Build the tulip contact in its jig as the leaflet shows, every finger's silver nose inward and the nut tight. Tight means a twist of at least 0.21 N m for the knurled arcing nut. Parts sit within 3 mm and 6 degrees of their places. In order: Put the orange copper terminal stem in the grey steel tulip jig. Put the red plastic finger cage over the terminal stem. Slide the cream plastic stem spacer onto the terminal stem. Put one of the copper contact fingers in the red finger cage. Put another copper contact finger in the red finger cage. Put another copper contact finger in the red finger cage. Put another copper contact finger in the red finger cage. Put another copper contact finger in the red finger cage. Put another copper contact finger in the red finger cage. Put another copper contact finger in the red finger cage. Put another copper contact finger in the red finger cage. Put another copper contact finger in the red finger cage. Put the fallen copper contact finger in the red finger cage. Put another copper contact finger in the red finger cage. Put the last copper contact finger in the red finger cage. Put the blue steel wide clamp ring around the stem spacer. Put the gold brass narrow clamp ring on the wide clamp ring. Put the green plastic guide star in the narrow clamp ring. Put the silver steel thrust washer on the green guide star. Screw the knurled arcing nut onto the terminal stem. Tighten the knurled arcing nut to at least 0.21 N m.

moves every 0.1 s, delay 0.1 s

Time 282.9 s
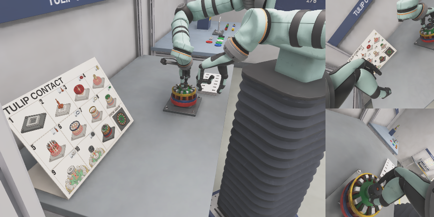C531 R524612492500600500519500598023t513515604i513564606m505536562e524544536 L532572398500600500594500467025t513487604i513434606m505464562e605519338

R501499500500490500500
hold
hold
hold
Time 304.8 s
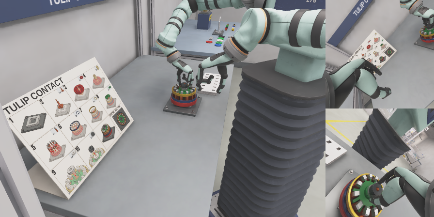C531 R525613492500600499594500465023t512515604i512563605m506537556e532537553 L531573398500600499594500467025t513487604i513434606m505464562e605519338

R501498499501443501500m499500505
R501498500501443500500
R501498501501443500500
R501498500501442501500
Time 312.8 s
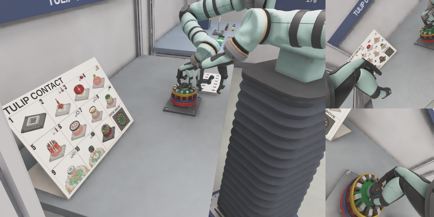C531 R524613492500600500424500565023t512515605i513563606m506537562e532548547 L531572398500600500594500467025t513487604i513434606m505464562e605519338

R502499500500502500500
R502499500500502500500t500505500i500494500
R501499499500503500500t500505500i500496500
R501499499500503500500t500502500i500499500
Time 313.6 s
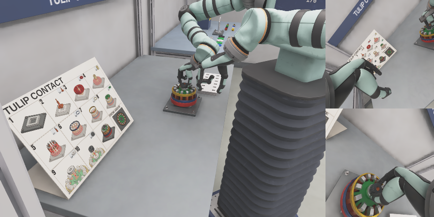C531 R525613493501600500431500573014t512521604i513558605m506537560e530548544 L532572398500600500594500467025t513487604i513434606m505464562e605519338

R502498500500545501500m500500497
R502498499501554500500t501509498m500500497
R502498499501556500500
R502498500500556500500m500500497
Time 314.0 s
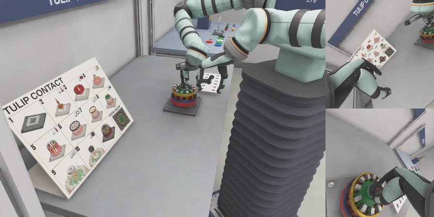C531 R525613493500600500499500600014t512521604i513558606m506537557e523542535 L531573398500600500594500467025t513487604i513434606m505464562e605519338

R502498500500556500500
R502498500500556500500
R502498500500556500500m500500498e506499516
R502499500500556500500
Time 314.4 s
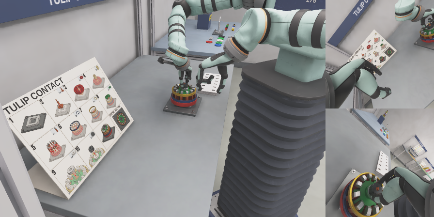C531 R525613493500600501575500566014t513520604i514557606m506537555e524539538 L531572398500600500594500467025t513487604i513434606m505464562e605519338

R502499500500556500500
R502498499499555500500
R502499499499554500500
R502499500500554501500t501511498i500491498m500501499
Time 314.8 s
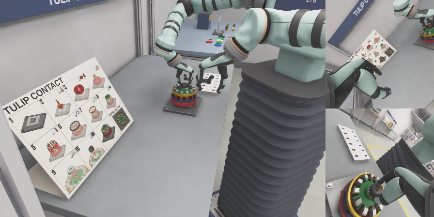C531 R525613492500600501599500486015t513519604i514556605m506537554e530538550 L531572398500600500594500467025t513487604i513434606m505464562e605519338

R502498499500555501500
R502499499499555501500
R501499500499555501500e522482528
R501499500499555501500
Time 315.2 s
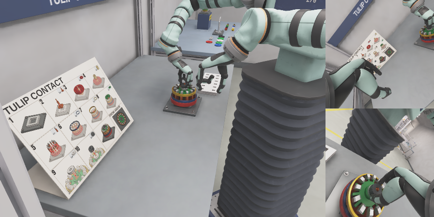C531 R525613492500600502554501416015t512519604i513556606m506538553e540531564 L532572398500600500594500467025t513487604i513434606m505464562e605519338

R501499500499551501500t503512497
R502498499499531500500
R503499499499510500500
R502499499t503510498
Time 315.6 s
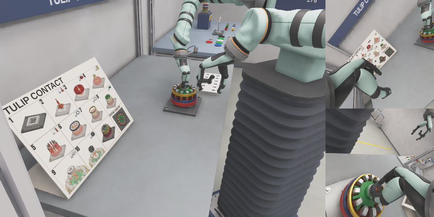C531 R525613492501600501508501400015t512519604i513556606m506538553e544526568 L532572398500600500594500467025t513487604i513434606m505464562e605519338

hold
Rt502508498i501493498
R503498499500499500500t500503500i500498500
R502499500500494500500t499500500i500501500
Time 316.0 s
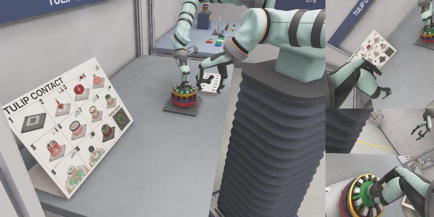C531 R525613492501600501509501400016t512519604i513556605m506538553e544526568 L531572398500600500594500467025t513487604i513434606m505464562e605519338

R502499500500477501500t500499500i500502500
R502499500500459500500t500498500i500502500
R501498499500451500500t500498500i500502500
R501498499500450500500t500495500i500506500m500500501e479514476
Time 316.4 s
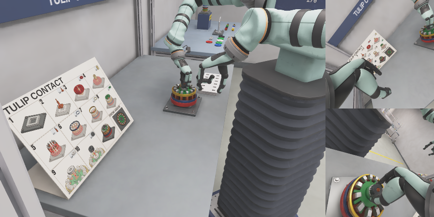C531 R525613492500600500557500418019t512517605i512559606m506538553e540532564 L532572398500600499594500467025t513487604i513434606m505464562e605519338

R501498500501449500500m500499504
R501498500501449500500t501497500m500500505
R502498500501449500500t501501500m500500505
R501498500501449500500m499500505
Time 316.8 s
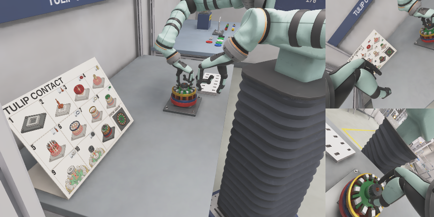C531 R525613492500600499598500481025t512513605i512564606m506538557e531537552 L531572398500600500594500467025t513487604i513434606m505464562e605519338

R501499500501450500500i500499500
R501499500501450500500m500499504
R500499501501449501500m500500501
R500498501501449501500m500500501
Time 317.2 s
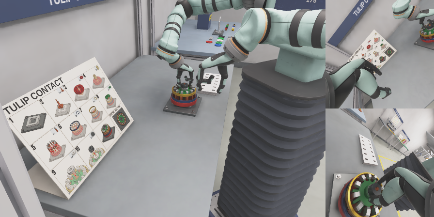C531 R525613493501600499583500555023t513515605i512564606m505537562e525540540 L532572398500600500594500467025t513487604i513434606m505464562e605519338

R500498500501449501500m500500501
R500499500501449501500
R501499500500450501500
R501499500500453501500
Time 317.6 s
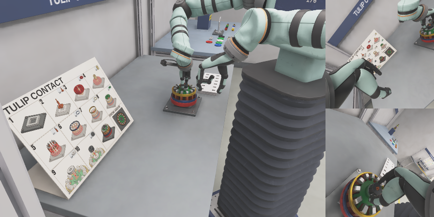C531 R525613493501600499521500598023t513515605i512564606m505537562e523541535 L532572398500600500594500467025t513487604i513434606m505464562e605519338

R501498500500471501500
hold
hold
hold
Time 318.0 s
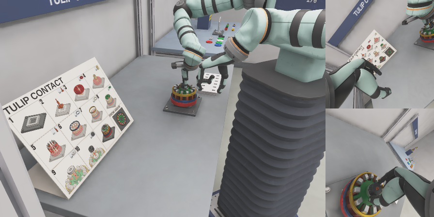C531 R525613493500600500495500600023t513515605i512564606m505537562e524542535 L532572398500600500594500467025t513487604i513434606m505464562e605519338

R500499500501501500500t500503500i500496500
R500499500500502500500t500505500i500494500
R501498501500503500500t500505500i500493500
R501498501500503500500t500505500i500493500
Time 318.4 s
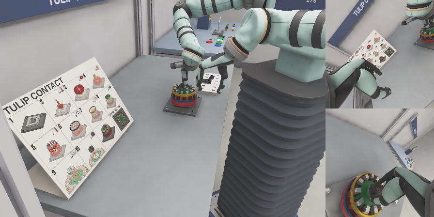C531 R525613493500600500498500600017t513518605i512559606m505537562e524542535 L532572398500600500594500467025t513487604i513434606m505464562e605519338

R501499500500503500500t500504500i500499500
R502499500500503500500t500502500i501495499
R502498500500502500500t500506499i501491498m500500499
R501498500500506500500t501510497i502487496m500500497
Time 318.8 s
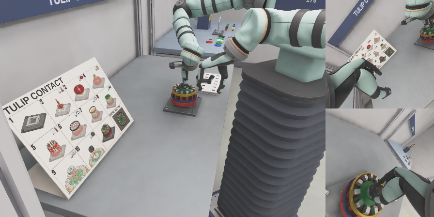C531 R525613493500600500502500600015t513520605i513558606m505537562e523542535 L532572398500600500594500467025t513487604i513434606m505464562e605519338

R501499500500524500500
R502499500500543501500t501511497i501486496m500500497
R502498499500551501500t502511498i501487497m500500497
R501498499500553500500t503512498i501488497
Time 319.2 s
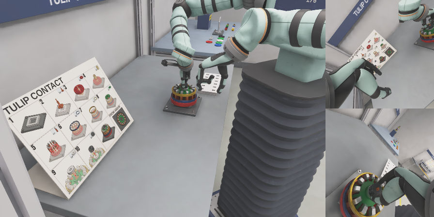C531 R525613493499600500554500584014t511520604i513557605m505537559e523539536 L531572398500600500594500467025t513487604i513434606m505464562e605519338

R502498499500553500500m500500497
R502498499500553500500
R501498499500553500500
R501499500499552500500t507512498m500500498
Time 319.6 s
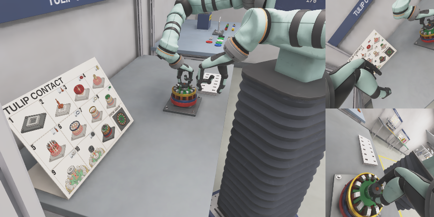C531 R525613492500600501599500517013t509520604i513556605m505537556e527538545 L532572398500600500594500467025t513487604i513434606m505464562e605519338

R500499502499552500500
R500499503500553500500
R501499503500553501500t509509498m500501498
R502499504500553501500
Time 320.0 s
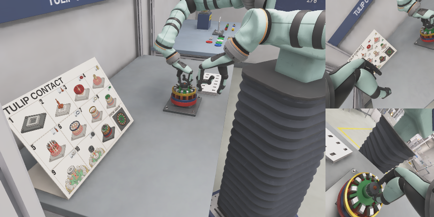C531 R524613491500600501581501441007t507525604i513552604m505537554e535534558 L531573397500600500594500467025t513487604i513434606m505464562e605519337

R503499505499553501500t506508498i501491498
R504499505499549501500
R505499505499530500500
Rt509504500i501493498
